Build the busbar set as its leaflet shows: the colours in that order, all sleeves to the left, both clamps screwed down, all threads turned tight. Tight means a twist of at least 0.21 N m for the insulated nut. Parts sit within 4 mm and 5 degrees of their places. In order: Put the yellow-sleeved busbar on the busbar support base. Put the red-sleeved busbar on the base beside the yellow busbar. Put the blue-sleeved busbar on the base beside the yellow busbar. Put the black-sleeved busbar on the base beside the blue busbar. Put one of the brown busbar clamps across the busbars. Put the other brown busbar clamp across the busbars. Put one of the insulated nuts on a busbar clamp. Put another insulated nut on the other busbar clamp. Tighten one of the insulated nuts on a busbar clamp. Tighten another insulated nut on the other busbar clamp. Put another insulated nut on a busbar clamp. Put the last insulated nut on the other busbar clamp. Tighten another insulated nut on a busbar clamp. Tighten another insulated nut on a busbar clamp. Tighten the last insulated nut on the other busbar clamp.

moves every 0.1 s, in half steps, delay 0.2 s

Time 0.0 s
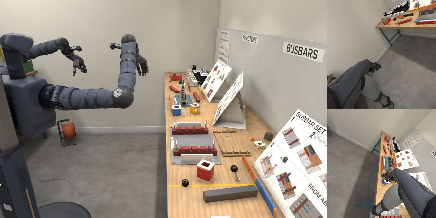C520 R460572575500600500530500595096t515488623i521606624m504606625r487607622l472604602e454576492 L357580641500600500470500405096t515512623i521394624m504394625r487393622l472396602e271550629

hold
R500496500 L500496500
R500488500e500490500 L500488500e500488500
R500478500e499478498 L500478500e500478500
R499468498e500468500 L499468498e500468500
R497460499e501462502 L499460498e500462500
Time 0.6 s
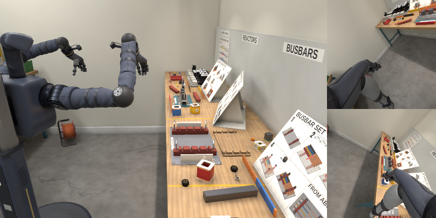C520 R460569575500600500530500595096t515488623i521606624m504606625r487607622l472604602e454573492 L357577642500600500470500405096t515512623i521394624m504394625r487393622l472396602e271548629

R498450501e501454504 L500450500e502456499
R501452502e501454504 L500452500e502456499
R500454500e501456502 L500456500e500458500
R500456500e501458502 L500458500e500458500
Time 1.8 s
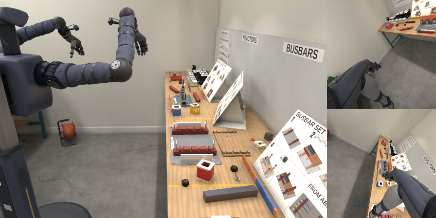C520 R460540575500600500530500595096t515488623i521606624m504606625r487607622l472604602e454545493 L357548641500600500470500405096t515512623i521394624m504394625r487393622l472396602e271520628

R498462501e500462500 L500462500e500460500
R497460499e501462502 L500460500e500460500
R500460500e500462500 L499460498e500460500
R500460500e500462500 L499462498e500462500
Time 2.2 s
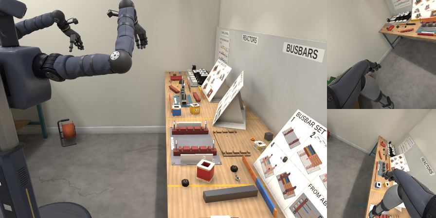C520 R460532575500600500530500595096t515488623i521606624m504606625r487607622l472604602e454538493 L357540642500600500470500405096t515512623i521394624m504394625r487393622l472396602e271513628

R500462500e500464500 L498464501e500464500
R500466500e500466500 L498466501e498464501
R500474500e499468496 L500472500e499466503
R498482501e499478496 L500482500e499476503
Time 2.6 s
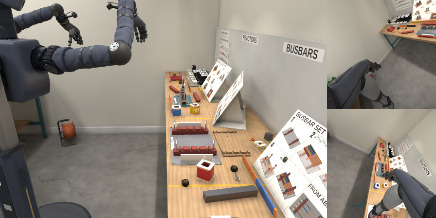C520 R460523575500600500530500595096t515488623i521606624m504606625r487607622l472604602e454528493 L357531641500600500470500405096t515512623i521394624m504394625r487393622l472396602e271502628

hold
hold
hold
L500498500
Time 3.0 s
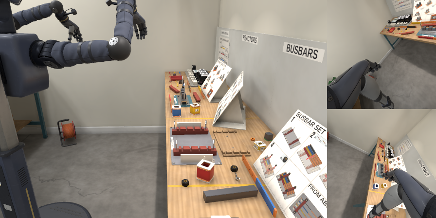C520 R460521575500600500530500595096t515488623i521606624m504606625r487607622l472604602e454525492 L357529641500600500470500405096t515512623i521394624m504394625r487393622l472396602e271500629

hold
B500500498
B500500487
B500500470
R502500496 L503498498 B500500455
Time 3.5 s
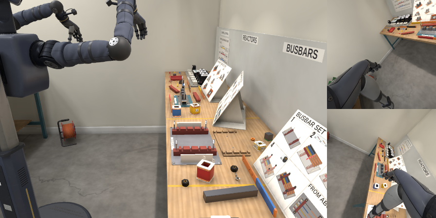C520 R460521575500600500530500595096t515488623i521606624m504606625r487607622l472604602e454525492 L357529641500600500470500405096t515512623i521394624m504394625r487393622l472396602e271500629

R504500492 B500500451
B500500458
B500500476
B501500493
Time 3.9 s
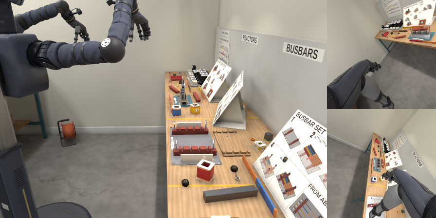C520 R466521555500600500543500590096t515488623i521606624m504606625r487607622l472604602e448525472 L374529635500600500457500410096t515512623i521394624m504394625r487393622l472396602e288499634

R492498510 L491502508 B506500502
B513500502
B519500501
B525500500
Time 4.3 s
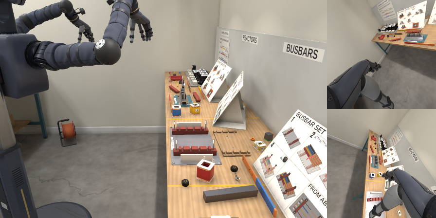C520 R467520552500600500545500589096t515488623i521606624m504606625r487607622l472604602e449525473 L376528635500600500455500411096t515512623i521394624m504394625r487393622l472396602e290500637

B532500500
B538500500
B543500500
B548500500
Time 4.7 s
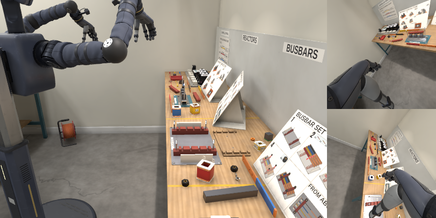C520 R472521561500600500545500589096t515488623i521606624m504606625r487607622l472604602e453525481 L381529644500600500455500411096t515512623i521394624m504394625r487393622l472396602e294500645

B553500500
B557500500
B561500500
B564500500
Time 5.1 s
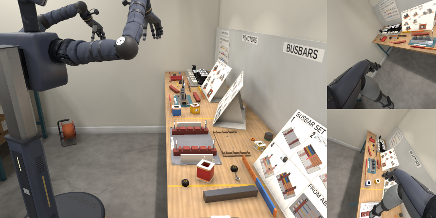C520 R483521583500600500545500589096t515488623i521606624m504606625r487607622l472604602e466525506 L392529666500600500455500411096t515512623i521394624m504394625r487393622l472396602e307500670

B567500500
B569500501
B570500501
B571500500
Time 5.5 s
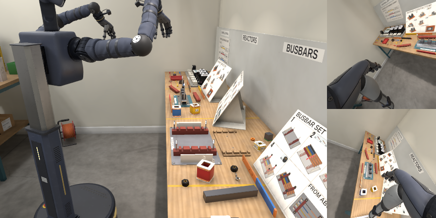C520 R496521609500600500545500589096t515488623i521606624m504606625r487607622l472604602e479525532 L405529691500600500455500411096t515512623i521394624m504394625r487393622l472396602e320500696

B572500500
B571500500
B570500500
B569500500
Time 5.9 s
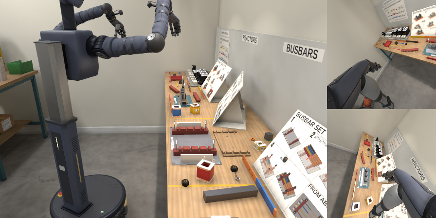C520 R511521638500600500545500589096t515488623i521606624m504606625r487607622l472604602e493525561 L420529720500600500455500411096t515512623i521394624m504394625r487393622l472396602e334500725

B567500500
B564500500
B561500500
B557500501
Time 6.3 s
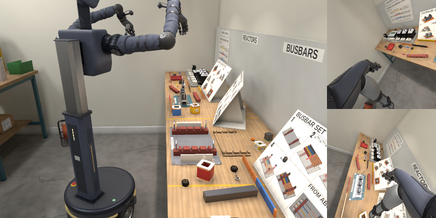C520 R524521665500600500545500589096t515488623i521606624m504606625r487607622l472604602e507525587 L433529747500600500455500411096t515512623i521394624m504394625r487393622l472396602e348500751

B553500501
R498498497 B548500500
B543500500
B538500500
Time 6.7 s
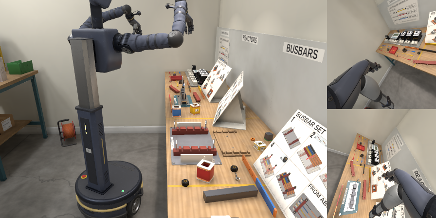C520 R535521688500600500545500589096t515488623i521606624m504606625r487607622l472604602e518525609 L444529770500600500455500411096t515512623i521394624m504394625r487393622l472396602e358500772

B532500500
B525500500
B519500500
B513500500
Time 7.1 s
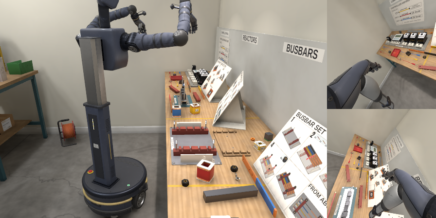C520 R543521702500600500545500589096t515488623i521606624m504606625r487607622l472604602e524525622 L452529784500600500455500411096t515512623i521394624m504394625r487393622l472396602e365500785

B507500500
hold
hold
hold
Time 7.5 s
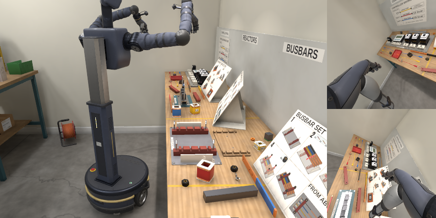C520 R545521706500600500545500589096t515488623i521606624m504606625r487607622l472604602e526525625 L454529788500600500455500411096t515512623i521394624m504394625r487393622l472396602e367500789

hold
hold
R502504503500502500500t500501500i500499500m500499500r500499500
R509522513500508500500t500509501i500491501m500491500r500491500l500493504
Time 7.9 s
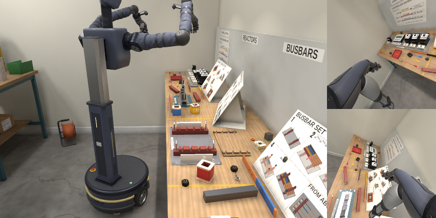C520 R545521706500600500545500589096t515488623i521606624m504606625r487607622l472604602e526525625 L453529787500600500455500411096t515512623i521394624m504394625r487393622l472396602e367500789

R521546527500518500500t500512501i500487501m500488500r500488500l500491505
R534572543500528500500t500515501i500487501m500488500r500488500l501491504
R542592556500536500500t500513500i500488500m500488500r500488500l501490504
R548606564500540500500t500512500i500489500m500488500r500488500l500492502
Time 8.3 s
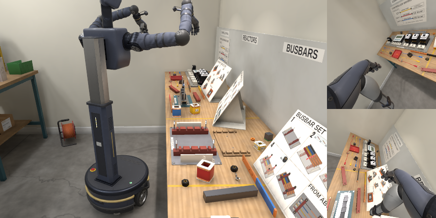C520 R547526709500600500551500586086t515496624i521596625m504598625r488598622l472598605e525525624 L453529788500600500455500411096t515512623i521394624m504394625r487393622l472396602e367500789

R549610566500540500500t500513500i500490500m500488500r500488500l500487501
R551610565501542497500t500512500i500489500m500488500r500488500l500488500
R551610565501542497500t500510500i500488500m500488500r500488500l500488500
R549610566502542499500t500509500i500488500m500488500r500488500l500489500
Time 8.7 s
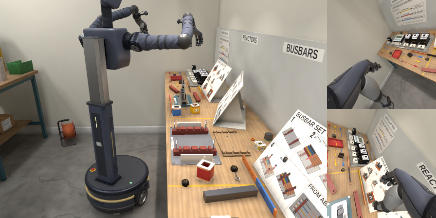C520 R558551723499600500576501565051t515514625i521580626m504581625r488581622l473582609e531538636 L453529788500600500455500411096t515512623i521394624m504394625r487393622l472396602e367500789

R549608566500542500500t500507500i500494500m500495500r500495500l500495500
R547610562499542498500t500503500i500496500m500496500r500496500l500496500
R545610559501538497500t500499500m500499500
R534608547501530497500t500505499i500496499m500497499e489548558
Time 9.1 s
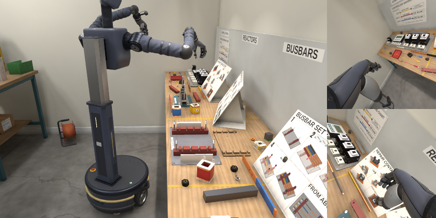C520 R568572736499600500591501541029t515524625i521568626m504569625r488569622l472571609e533551650 L453529788500600500455500411096t515512623i521394624m504394625r487393622l472396602e367500789

R523606530499522498500t500502500i500500499m500499500
R512600514i500501500
R503596505502504499500
R500592500
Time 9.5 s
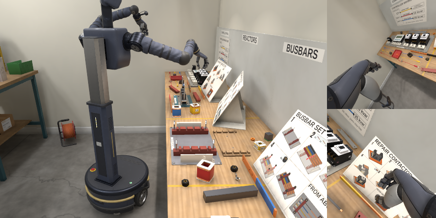C520 R576596746500600500598500519023t515528624i521565625m504567625r488567622l472569609e531563664 L454529788500600500455500411096t515512623i521394624m504394625r487393622l472396602e367499789

R500590500
R500590500
R500588500
R500574500
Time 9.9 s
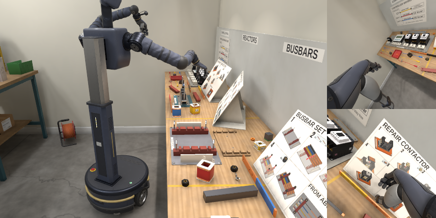C520 R576617747500600500598500518025t515527624i521567625m504567625r488567622l472569609e528570665 L453529788500600500455500411096t515512623i521394624m504394625r487393622l472396602e367499789

R499556498e493514507
R499530498
R500508500
R500502500
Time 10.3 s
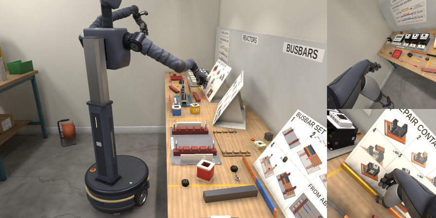C520 R576634747500600500598500518025t515527624i521567625m504567625r488567622l472569609e525576666 L453529788500600500455500411096t515512623i521394624m504394625r487393622l472396602e367500789

hold
hold
hold
R499518496t500505500i500495500m500495500r500495500l500495500
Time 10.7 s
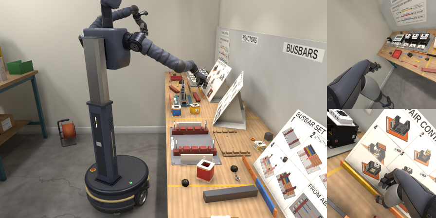C520 R577635747500600500598500518025t515527624i521567625m504567625r488567622l472569609e524576666 L453529788500600500455500411096t515512623i521394624m504394625r487393622l472396602e367500789

R502540492498502501500
R500550493t500505500i500494500m500495500r500494500l500495500
R499546498t500505500i500494500m500495500r500494500l500495500
R500528500t500505500i500494500m500495500r500494500l500495500
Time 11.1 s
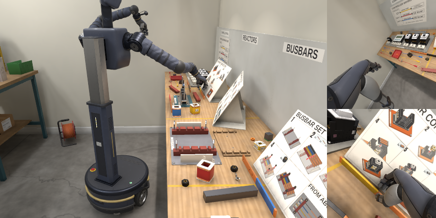C520 R577642746499600500599501517016t515531625i521562626m504562625r488562622l472564609e523578667 L453529788500600500455500411096t515512623i521394624m504394625r487393622l472396602e367500789

Rt500505500i500494500m500494500r500494500l500494500
Rt500505500i500499500m500494500r500494500l500494500
Rt500505500m500494500r500495500l501494500
Rt500504498i500495498m500499499r500495500l501494500
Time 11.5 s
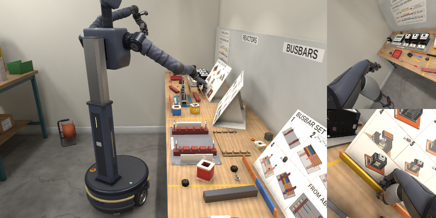C520 R577646746500600500599500517004t515537625i521557626m504555626r487554622l472557609e522580668 L453529788500600500455500411096t515512623i521394624m504394625r487393622l472396602e367500789

Rt501512496i499490497m500498498
Rt502520491i499486495m500495496
Rt502523490i499486495r501496498
Rr501495498l500499500
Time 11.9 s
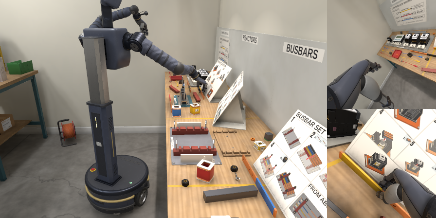C520 R577646746499600500599501517001t515538624i521555626m504554625r487551622l473551609e522580668 L453529788500600500455500411096t515512623i521394624m504394625r487393622l472396602e367500789

R500494500i499486494m501495498
R500472500
R500440500
R500408500
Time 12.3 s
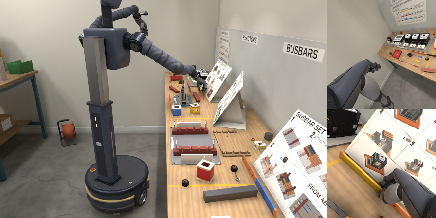C520 R577645745499600499599501517001t516539624i521555626m504553625r487550622l473550609e522580668 L454529788500600500455500411096t515512623i521394624m504394625r487393622l472396602e367500789

R497384499499496498500
R486376493500486500500e527450465
R471382486500474500500e527442448
R457394476500458500500t499521491i499484494m500496498e522436429
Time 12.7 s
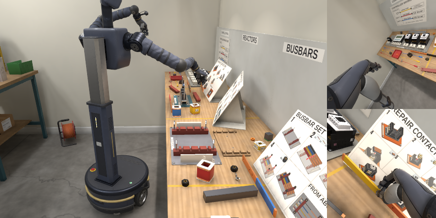C520 R576622745500600499598500521000t517539624i521556626m504553625r488549622l473550609e527571662 L454529788500600500455500411096t515512623i521394624m504394625r487393622l472396602e367500789

R444406470501446502500e516428417
R437416468501442502500e511418416
R438424469500442500500
R452440475500454500500
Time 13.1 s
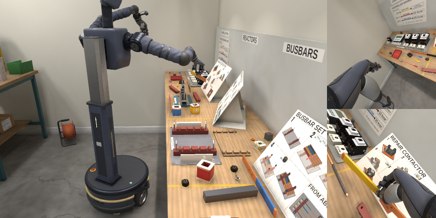C520 R565602739500600500584500555000t517539624i522555626m504553625r488549622l473550609e531556645 L454529788500600500455500411096t515512623i521394624m504394625r487393622l472396602e367500789

R467458484501468502500t498521491
R483476492499482503500
R493488497
hold
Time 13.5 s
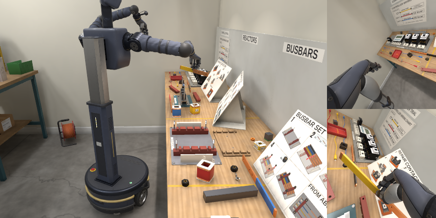C520 R557593735500600499567500575000t517539624i522555626m504553625r488549622l473550609e531544637 L453529788500600500455500411096t515512623i521394624m504394625r487393622l472396602e367500789

hold
hold
Rt497521491
hold
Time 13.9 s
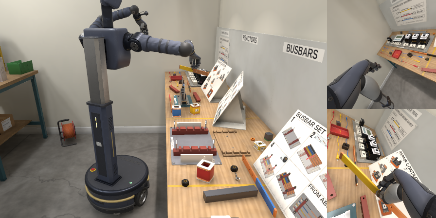C520 R557593735500600499566501575000t517539624i522555626m504553625r488549622l473550609e531543636 L454529788500600500455500411096t515512623i521394624m504394625r487393622l472396602e367500789

hold
B500500498
B500500492
B500500483
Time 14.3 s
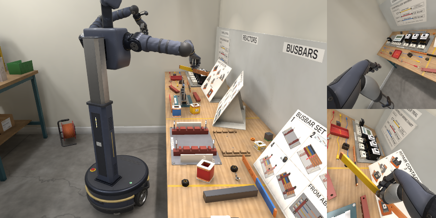C520 R557593735500600499566501575000t517539624i522555626m504553625r488549622l473550609e531543636 L454529788500600500455500411096t515512623i521394624m504394625r487393622l472396602e367500789

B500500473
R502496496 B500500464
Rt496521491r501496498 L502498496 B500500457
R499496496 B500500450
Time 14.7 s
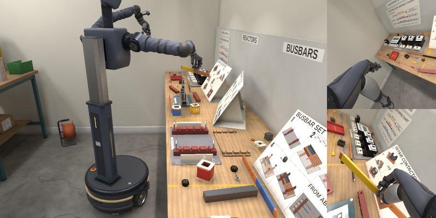C520 R561592723500600499572501569000t517539624i522555626m504553625r488549622l473550609e528543626 L462529783500600500448500414096t515512623i521394624m504394625r487393622l472396602e375500791

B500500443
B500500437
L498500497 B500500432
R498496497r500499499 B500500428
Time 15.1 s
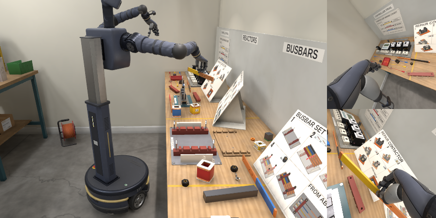C520 R567593697500600499581501558000t516539624i522555626m504553625r488548621l473550609e521543610 L478529772500600500436500423096t515512623i521394624m504394625r487393622l472396602e390500792

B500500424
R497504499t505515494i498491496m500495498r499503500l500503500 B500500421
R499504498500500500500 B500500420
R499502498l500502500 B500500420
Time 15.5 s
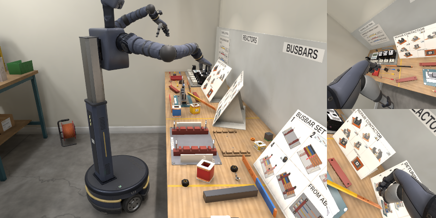C520 R567592653500600499594501535000t512546621i521550624m504553625r488546620l473551609e498543578 L500529747500600500419500442096t515512623i521394624m504394625r487393622l472396602e424500789

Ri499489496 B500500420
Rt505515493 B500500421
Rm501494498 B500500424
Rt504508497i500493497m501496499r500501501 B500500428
